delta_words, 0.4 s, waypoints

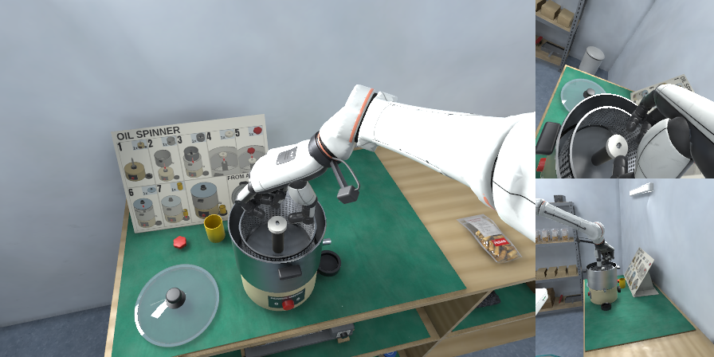R -1 544 413, -2 100 0, -98 -2 20, 27, tips 23 33 154, 23 101 156, 9 62 105, -14 57 92, -30 56 82. Base. Camera 789, -3 71 70, 100 4 0

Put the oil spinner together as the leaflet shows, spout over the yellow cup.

R right 1 up 57 near 1 tipaway 0 close 1t500500500i500501500m500500501r500500502l500500503
